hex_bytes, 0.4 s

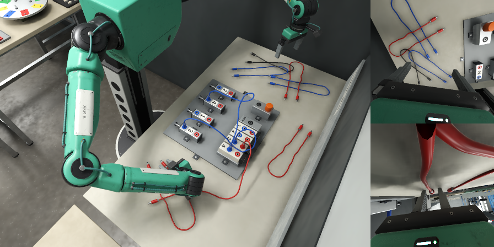R -90 941 441, -55 58 61, -74 0 -67, 30. L 472 746 929, -1 100 0, -86 -1 -51, 110. Base. Camera 956, 0 82 57, 100 1 0

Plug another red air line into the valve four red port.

7F78017F9800800800FFF8038037FF800800800000800800800
